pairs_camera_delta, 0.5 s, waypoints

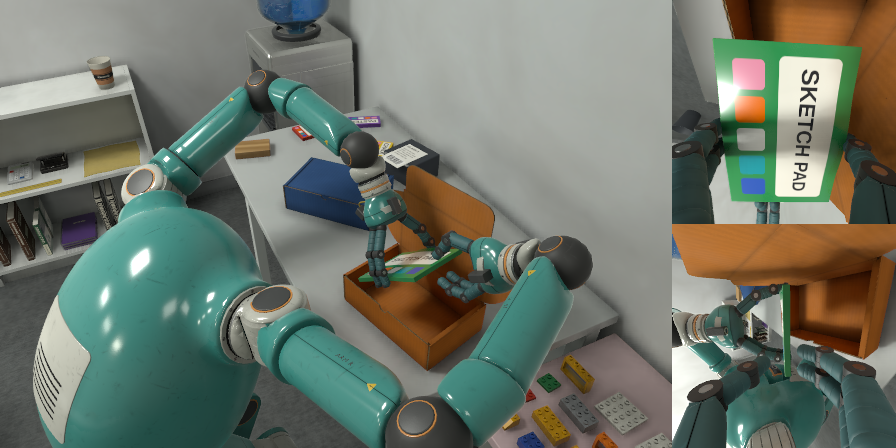R 185 73 903, -49 9 87, 40 91 13, 29, tips 0 -24 145, 12 22 146, -12 22 146. L 137 76 1023, 40 91 13, 78 -41 48, 121, tips 0 70 146, 12 -68 147, -12 -68 147. Base. Camera 855, -4 -79 -62

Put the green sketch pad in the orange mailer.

R: position x=-13 y=+6 z=+24 grip=-7 thumb thumb_x=+0 thumb_y=+4 thumb_z=+0 index index_x=+0 index_y=-4 index_z=+0 middle middle_x=+0 middle_y=-3 middle_z=+0 | L: position x=+1 y=-2 z=+0 rotation rx=-0.4 ry=+0.4 rz=-0.6 grip=-15 thumb thumb_x=+0 thumb_y=-17 thumb_z=+4 index index_x=+0 index_y=+12 index_z=+3 middle middle_x=+0 middle_y=+13 middle_z=+3 | base forward=+0 left=+0 turn_left=+0.0
